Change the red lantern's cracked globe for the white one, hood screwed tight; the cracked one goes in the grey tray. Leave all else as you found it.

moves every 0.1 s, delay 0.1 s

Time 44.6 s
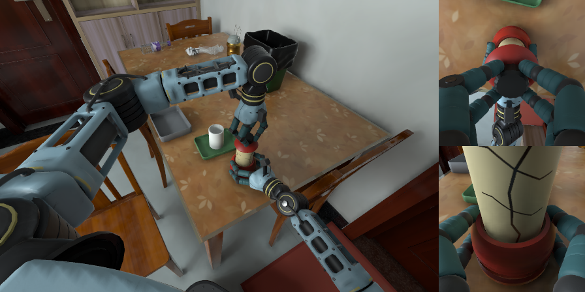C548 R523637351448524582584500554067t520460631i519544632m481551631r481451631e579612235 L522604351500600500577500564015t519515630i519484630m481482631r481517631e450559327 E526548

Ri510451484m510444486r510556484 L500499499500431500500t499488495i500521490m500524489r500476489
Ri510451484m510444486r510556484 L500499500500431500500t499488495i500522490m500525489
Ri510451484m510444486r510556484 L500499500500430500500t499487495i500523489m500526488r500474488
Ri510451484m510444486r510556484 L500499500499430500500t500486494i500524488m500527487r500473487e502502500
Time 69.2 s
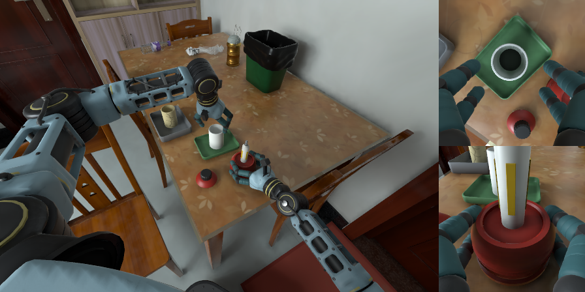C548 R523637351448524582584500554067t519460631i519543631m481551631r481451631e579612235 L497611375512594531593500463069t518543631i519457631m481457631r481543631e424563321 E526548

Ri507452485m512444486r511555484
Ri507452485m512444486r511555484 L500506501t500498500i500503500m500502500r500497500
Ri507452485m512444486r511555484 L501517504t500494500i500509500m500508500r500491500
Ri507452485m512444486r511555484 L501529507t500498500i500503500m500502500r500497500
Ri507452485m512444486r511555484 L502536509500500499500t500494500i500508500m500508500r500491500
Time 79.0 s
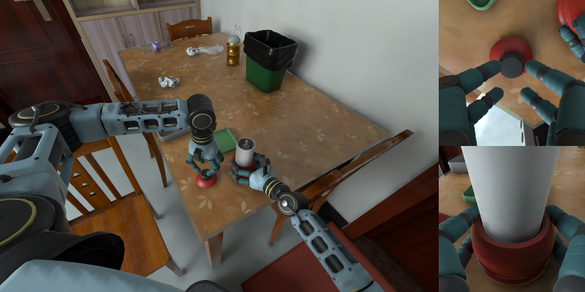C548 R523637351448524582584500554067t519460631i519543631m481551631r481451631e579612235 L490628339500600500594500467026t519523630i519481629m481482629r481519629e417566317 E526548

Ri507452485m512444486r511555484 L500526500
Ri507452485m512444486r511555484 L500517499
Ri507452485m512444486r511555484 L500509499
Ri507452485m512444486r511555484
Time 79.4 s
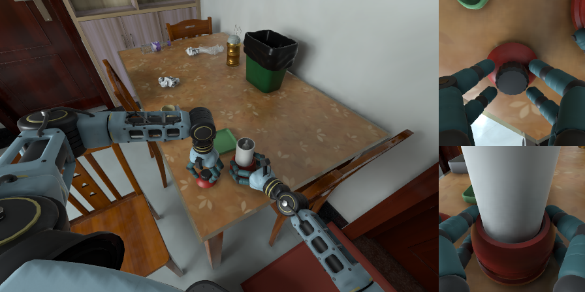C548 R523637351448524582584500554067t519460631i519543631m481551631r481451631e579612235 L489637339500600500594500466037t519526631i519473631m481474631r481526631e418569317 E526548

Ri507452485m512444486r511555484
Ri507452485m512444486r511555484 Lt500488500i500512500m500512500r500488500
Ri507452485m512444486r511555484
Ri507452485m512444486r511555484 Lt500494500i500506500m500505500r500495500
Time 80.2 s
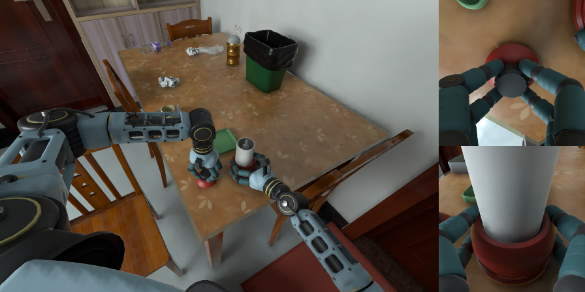C548 R523637351448524582584500554067t519460631i519543631m481551631r481451631e579612235 L489637339500600500594500467015t519515630i519483630m481483630r481517630e418570317 E526548

Ri507452485m512444486r511555484 Li500531482r500469482
Ri507452485m512444486r511555484 Lt499482491
Ri507452485m512444486r511555484
Ri507452485m512444486r511555484
Ri507452485m512444486r511555484
Ri507452485m512444486r511555484 L500492499
Ri507452485m512444486r511555484 L500479499
Ri507452485m512444486r511555484 L501463499500499500500
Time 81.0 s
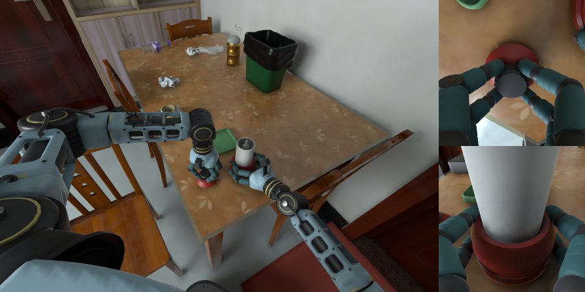C548 R523637351448524582584500554067t519460631i519543631m481551631r481451631e579612235 L489637339500600500594500466014t519514629i519484630m481483630r481516630e417570317 E526548

Ri507452485m512444486r511555484 L501448499
Ri507452485m512444486r511555484 L505440501500498500500t499479489i500535478m500536477r500465478
Ri507452485m512444486r511555484 L511436503500497501500t499476487i500538474m500539473r500461474e512481510
Ri507452485m512444486r511555484 L521439506499496501500t499474485i500541470m500542469r500458470e523481515
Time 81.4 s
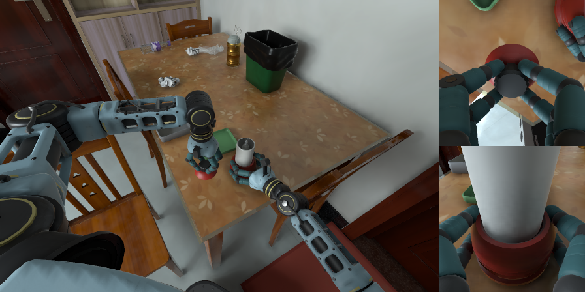C548 R523637351448524582584500554067t519460631i519543631m481551631r481451631e579612235 L490622340501600500595500468014t519514629i519484630m481484630r481516630e416565317 E526548

Ri507452485m512444486r511555484 L532445510499495501500
Ri507452485m512444486r511555484 L542453514500495500500
Ri507452485m512444486r511555484 L550460516500494500500t499476488i500538474m500539473r500461474
Ri507452485m512444486r511555484 L555468517500494500500t499481492i500532481m500533480r500467481
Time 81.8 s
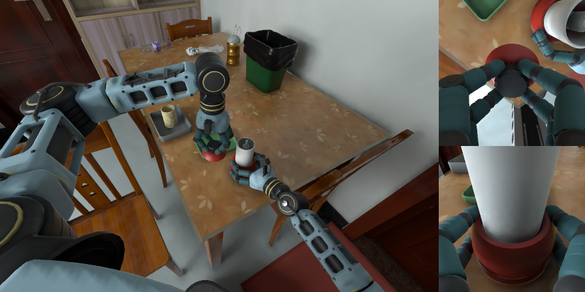C548 R523637351448524582584500554067t519460631i519543631m481551631r481451631e579612235 L499602343500600500596500473013t519514629i519484630m481484630r481516630e427559323 E526548

Ri507452485m512444486r511555484 L557476518500493500500t499479489i500536477m500536476r500463476
Ri507452485m512444486r511555484 L550490516501494500500t499475487i500539473m500540472r500460472
Ri507452485m512444486r511555484 L535506511501495500500t499474485i500541470m500541469r500458469
Ri507452485m512444486r511555484 L519515505502497500500
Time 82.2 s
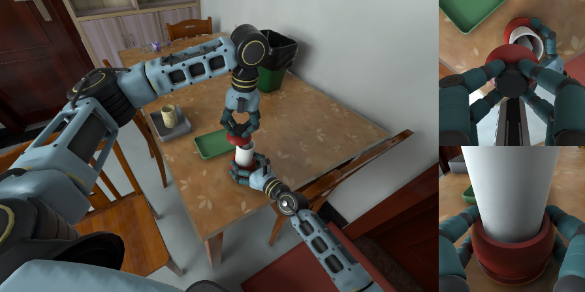C548 R523637351448524582584500554067t519460631i519543631m481551631r481451631e578612235 L517593349499600498598500480013t520514629i519484630m481484630r481516630e447555327 E526548

Ri507452485m512444486r511555484 L507513502
Ri507452485m512444486r511555484 Lr500459470
Ri507452485m512444486r511555484 Lt498477488i500538474m500539473r500461473
Ri507452485m512444486r511555484 L500500499t498482492i501532482m501532481r501467481
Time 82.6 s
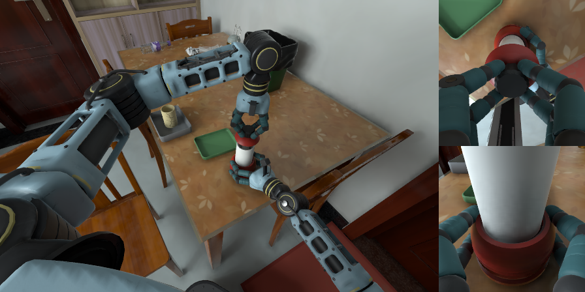C548 R523637351448524582584500554067t519460631i519543631m481551631r481451631e579612235 L522597351499600500599501483013t520514629i519484630m481484630r481516630e452557327 E526548

Ri507452485m512444486r511555484 Lt499483493i501530483m501531482r501468482
Ri507452485m512444486r511555484 Li501530483m501531482r501468482
Ri507452485m512444486r511555484 Li501530483m501531482
Ri507452485m512444486r511555484
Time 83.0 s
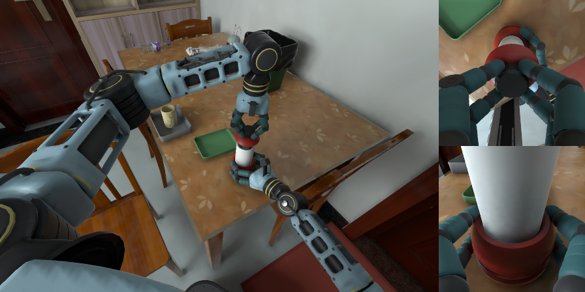C548 R523637351448524582584500554067t519460631i519543631m481551631r481451631e579612235 L522597351499600500599501483014t520515630i519484630m481484630r481517630e451557327 E526548

Ri507452485m512444486r511555484
Ri507452485m512444486r511555484
Ri507452485m512444486r511555484
Ri507452485m512444486r511555484
Ri507452485m512444486r511555484
Ri507452485m512444486r511555484 L499501499500498500500
Ri507452485m512444486r511555484 L499506499500493499500
Ri507452485m512444486r511555484 L499512499500488499500
Ri507452485m512444486r511555484 L500514499500489499500
Ri507452485m512444486r511555484 L500513499500493500500
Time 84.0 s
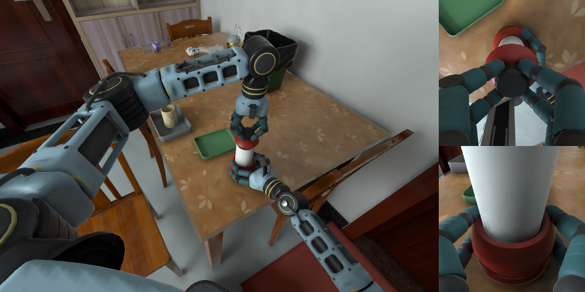C548 R523637351448524582584500554067t519460631i519543631m481551631r481451631e579612235 L522600351500600500600500492014t520515630i519484630m481484630r481517630e451558327 E526548

Ri507452485m512444486r511555484 L500511499
Ri507452485m512444486r511555484 L500510499t498483492i501530483m501531482r501468481
Ri507452485m512444486r511555484
Ri507452485m512444486r511555484
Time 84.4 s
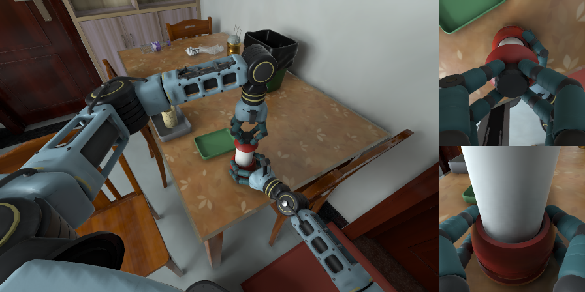C548 R523637351448524582584500554067t519460631i519543631m481551631r481451631e579612235 L522604351500600500600500496014t519515630i519484630m481484630r481517630e450560327 E526548

Ri507452485m512444486r511555484 Lt499479490i501534479m501535478r501464477
Ri507452485m512444486r511555484 Lt499476488i501537475m501538474r501461473
Ri507452485m512444486r511555484 Lt499474485i501541470m501541469r501458468
Ri507452485m512444486r511555484 L500502499500504500500t499475487i501539473m501540471r501459471
Ri507452485m512444486r511555484 L500502499500523500500t499477488i501537475m501538474r501461474e499497500
Ri507452485m512444486r511555484 L500502499500545499500t498479489i501536476m501536475r501463475
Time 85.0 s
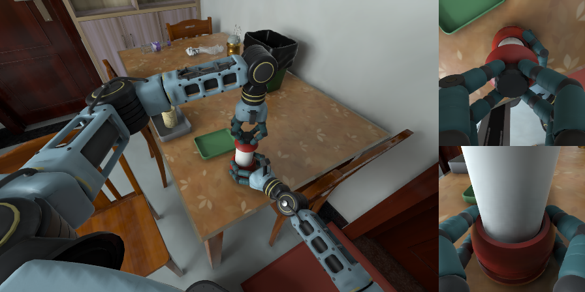C548 R523637351448524582584500554067t519460631i519543631m481551631r481451631e579612235 L522604351500600500600500493013t520514629i519485630m481485630r481516630e451560327 E526548

Ri507452485m512444486r511555484 L500502499500562499500t498479490i501535478m501535477r501464476
Ri507452485m512444486r511555484 L499502499501568499500t498480490i501534478m501535477r501464477
Ri507452485m512444486r511555484 L499502499501570500500i501534479m501534478r501464477
Ri507452485m512444486r511555484 L499502499501570500500t499480491i501534480m501534479r501465478e498497500
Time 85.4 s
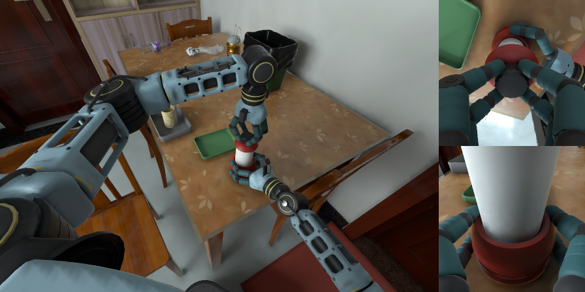C548 R523637351448524582584500554067t519460631i519543631m481551631r481451631e579612235 L522604351500600500572500431014t519515630i519484630m481485630r481516630e450559327 E526548

Ri507452485m512444486r511555484 L499502499500570500500i501533480m501534479r501465478
Ri507452485m512444486r511555484 L499502499500570500500i501533480m501534479r501465478
Ri507452485m512444486r511555484 L499502499500570500500t498481491i501533480m501534479r501465478
Ri507452485m512444486r511555484 L499502499500570500500i501533480m501533479r501465479
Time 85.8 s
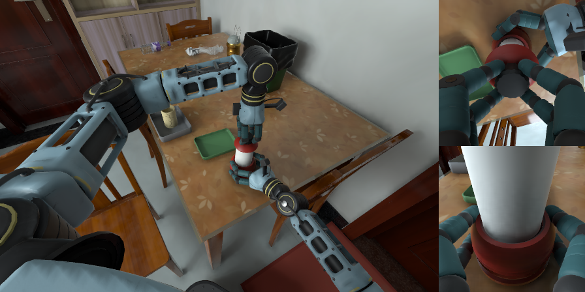C548 R522637351448524582584500554067t519460631i519543631m481551631r481451631e578612235 L522604351500600500498500400014t520514630i519484630m481484630r481516630e450558328 E526548

Ri507452485m512444486r511555484 L499502499500570499500i501533480m501533479r501466479e498498500
Ri507452484m512444485r511555484e499501500 L499502500500570499500i501533480m501533479r501466479
Ri507452485m512444486r511555484 L499502500500570499500i501533480m501533479r501466479
Ri507452485m512444486r511555485 L499502500500571500500i501533480m501534479r501465479
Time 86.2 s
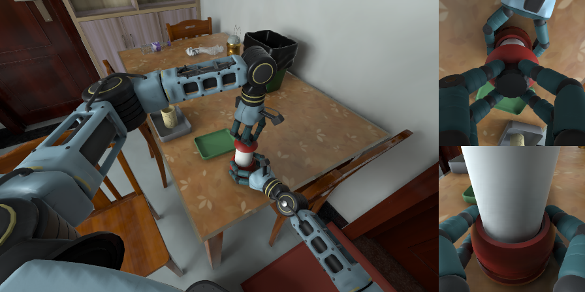C548 R523637351448524582584500554067t519460631i519543631m481551631r481451631e578612235 L522604351500600500425500433014t519515630i519484630m481484630r481516630e450558328 E526548

Ri507452485m512445486r511555484 L499502500500571500500i501533480m501534479r501465479e500498500
Ri507452485m512445486r511555484 L499502500500570500500i501533479m501534478r501465478
Ri507452485m512444486r511555484 L499502500500570500500i501533479m501534478r501465478
Ri507452485m512445486r511555484 L499502500500570500500i502533479m501534478r501465478
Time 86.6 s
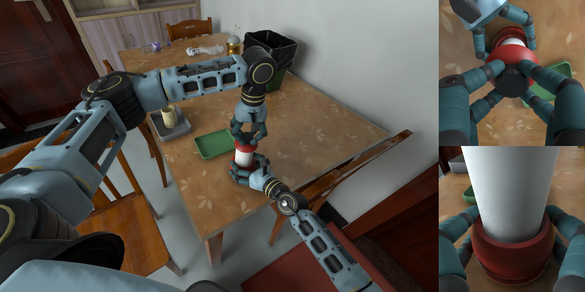C548 R522637351448524582584500554066t519460631i519543631m481551631r481451631e578613235 L522604351500600500401500510014t519515630i519484630m481484630r481516630e450557328 E526548

Ri507452485m512445486r511555484 L499502500500570500500i502533479m501534478r501465478
Ri507452485m512445486r511555484 L499502500500570500500i502534479m501534478r501465478e499498500
Ri507452485m512444486r511555484 L499502500500570500500i502534479m502534478r502465478
Ri507452485m512445486r511555484 L499502500500570500500i502534480m502534478r502465478
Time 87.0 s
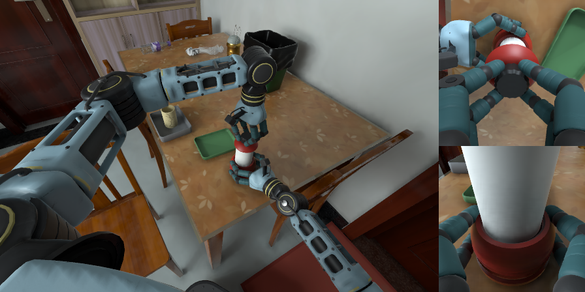C548 R523637351448524582584500554066t519460631i519543631m481551631r481451631e578612235 L522604351500600500440500580014t519515630i519484630m481484630r481516630e450557328 E526548

Ri507452485m512445486r511555484 L500502500500570500500i502533480m502534478r502465478
Ri507452485m512445486r511555484 L500502500501570500500i502533480m502534478r502465478e500498500
Ri507452485m512444486r511555484 L500502500501570500500i502533480m502534478r502465478
Ri507452485m512444486r511555484 L500502500501570500500i502533480m502534478r502465478
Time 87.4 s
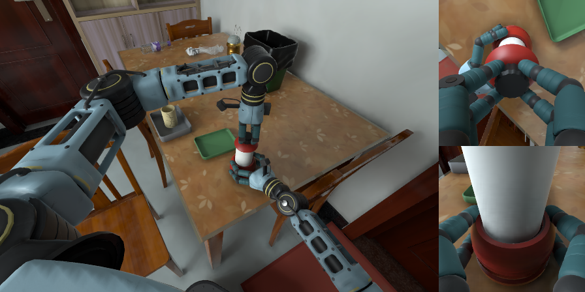C548 R523637351448524582584500554066t519460631i519543631m481551631r481451631e578613235 L522604351500600500518500598014t519515630i519484630m481484630r481516630e450556328 E526548

Ri507452485m512444486r511555484 L500502500500570500500i502533480m502534478r502465478
Ri507452485m512445486r511555484 L500502500500567500500t499485494i501526486m501527485r501472485
Ri507452485m512444486r511555484 L500502500500548500500t500495498i501510496m501510496r501490496
Ri507452485m512444486r511555484 Lt500501500i500499500m500499500r500501500
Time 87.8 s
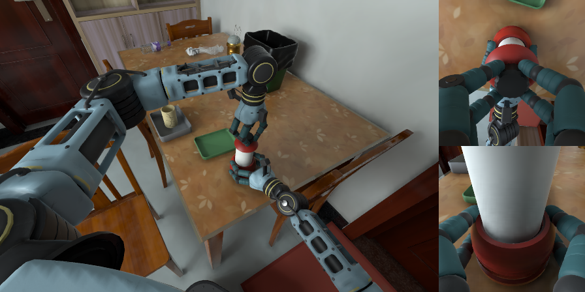C548 R523637351448524582584500554066t519460631i519543631m481551631r481451631e578613235 L522604351500600500584500555014t519515630i519484630m481484630r481517630e450556328 E526548

Ri507452485m512444486r511555484 Lt500503500i500497500m500497500r500503500
Ri507452485m512444486r511555484 Lt500505500i500496500m500496500r500504500
Ri507452485m512445486r511555484 Lt499510501i500491501m500492501r500509501
Ri507452485m512445486r511555484 Lt499511501i500490501m500490501r500510501
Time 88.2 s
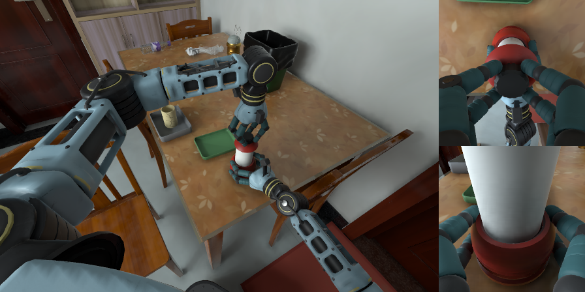C548 R523637351448524582584500554066t519460631i519543631m481551631r481451631e578613235 L522604351500600500590500544021t520518630i519481630m481481630r481520630e450556328 E526548

Ri507452485m512445486r511555484 Lt499508501i500489501m500489501r500507501
Ri507452485m512445486r511555484 Lt500502501i500494501m500489502r500502501
Ri507452485m512445486r511555484 Li500499500m500496501
Ri507452485m512445486r511555484 L500499499500497499500t500499500i500502500m500501500r500499500e498496500
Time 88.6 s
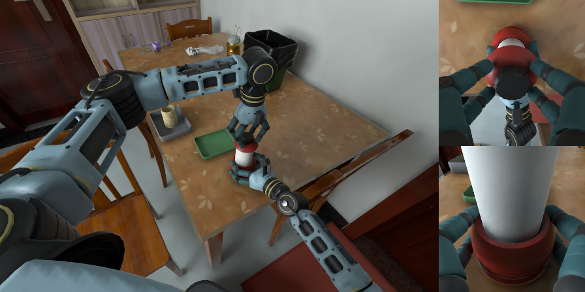C548 R523637351448524582584500554066t519460631i519543631m481551631r481451631e578613235 L522605351500600500590500544040t519528631i519472631m481471631r481528631e450556328 E526548

Ri507452485m512445486r511555484 L500499499500477500500m500503500
Ri507452485m512445486r511555484 L500499499500455500500m500503500
Ri507452485m512445486r511555484 L500500499500438500500
Ri507452485m512445486r511555484 L500500499500433500500
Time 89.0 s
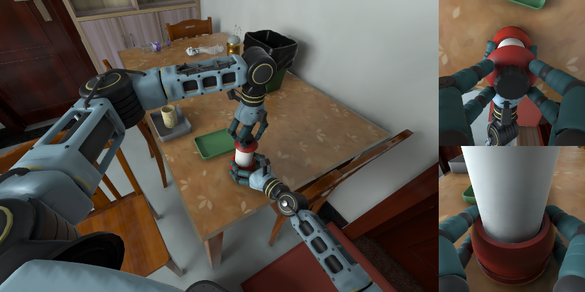C548 R523637351448524582584500554066t519460631i519543631m481551631r481451631e578613235 L522605351500600500572500569037t519527631i519473631m481473631r481527631e450556328 E526548

Ri507452485m512445486r511555484 L500500499500431500500e500500500
Ri507452485m512445486r511555484 L500500499499431500500
Ri507452485m512445486r511555484 L500500499499430500500
Ri507452485m512445486r511555484 L500500499499431500500
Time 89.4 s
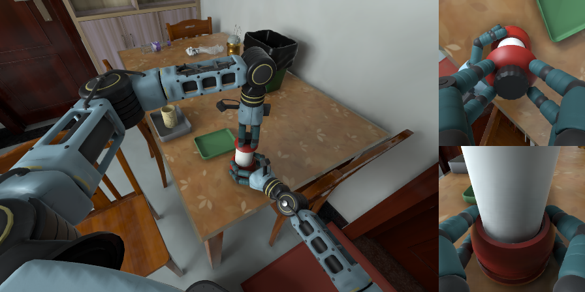C548 R523637351448524582584500554066t519460631i519543631m481551631r481451631e578613235 L522605351501600500498500600037t519527631i519473631m481473631r481527631e449556328 E526548

Ri507452485m512445486r511555484 L500499499499431501500e502500500
Ri507452485m512445486r511555484 L500499499500431501500
Ri507452485m512445486r511555484 L500499499500430500500
Ri507452485m512445486r511555484 L500500499500430500500
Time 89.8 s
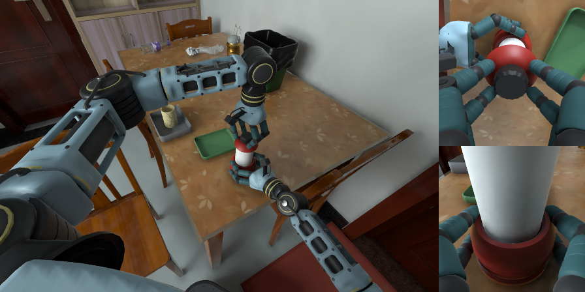C548 R523636351448524582584500554066t519460631i519543631m481551631r481451631e578613235 L522604351500600500425500567037t519527631i519473631m481473631r481527631e450556328 E526548

Ri507452485m512445486r511555484 L500500500499431500500
Ri507452485m512445486r511555484 L500500500499431500500e502501500
Ri507452485m512444486r511555484 L500500499499431500500
Ri507452485m512445486r511555484 L500500499500430500500
